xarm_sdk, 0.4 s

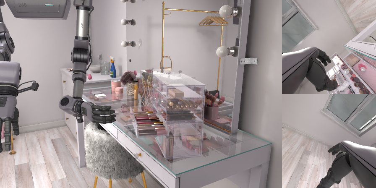R 623 2 984, 0 0 -100, 100 0 0, 96, tips 15 -12 123, 26 105 124, 5 106 125, -16 106 122, -40 102 103. L 364 332 960, 0 100 0, -100 0 10, 57, tips 15 -11 124, 24 -83 125, 5 -83 125, -14 -83 122, -36 -83 110. Base. Camera 1385 289 1303, -96 16 -24, 17 99 0
right.set_servo_cartesian([622.8, 2.3, 983.6, 180.0, 0.0, 90.0])
right.set_gripper_position(850)
right.move_thumb(15.0, -12.0, 123.1)
right.move_index(25.9, 105.4, 124.4)
right.move_middle(5.0, 106.3, 125.3)
right.move_ring(-16.1, 106.2, 121.7)
right.move_little(-39.7, 102.0, 103.2)
left.set_servo_cartesian([363.9, 332.0, 959.5, 90.1, 84.4, 179.9])
left.set_gripper_position(506)
left.move_thumb(14.6, -10.8, 124.0)
left.move_index(23.8, -83.1, 125.2)
left.move_middle(5.0, -82.8, 125.0)
left.move_ring(-14.0, -83.1, 121.9)
left.move_little(-35.7, -83.2, 109.6)
base.move(0.0, 0.0, 0.0)

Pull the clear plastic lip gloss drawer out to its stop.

finish()
